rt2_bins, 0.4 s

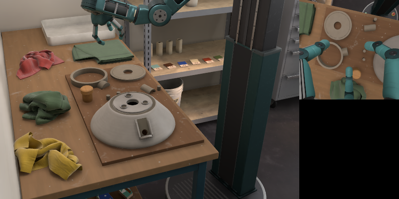R 416 -315 1082, -40 -13 -91, 39 87 -30, 82, tips 0 -55 153, 40 23 153, -40 23 153. Base. Camera 1088 1117 1673, -45 -74 -50, -86 52 0

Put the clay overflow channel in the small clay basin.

0 87 151 128 110 112 175 161 128 139 128 123 125 128 133 125 128 128 128 128
